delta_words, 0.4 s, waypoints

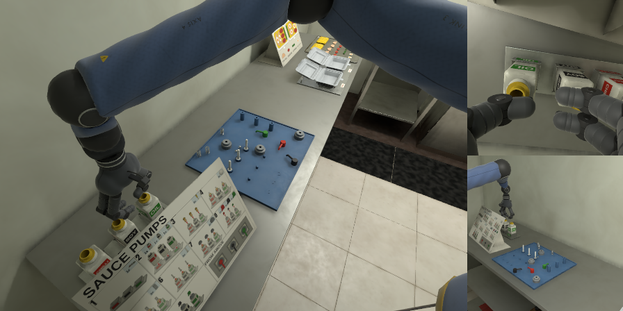R -283 553 326, -8 100 0, -43 -3 -90, 20, tips 0 -22 159, 15 20 161, -15 20 160. Base. Camera 729, 0 74 67, 100 -1 0

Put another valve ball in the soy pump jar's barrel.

R right 92 down 13 away 114 tipnear 1 ccw 4 tipleft 5t500500500i500500500m500500500 B500500500
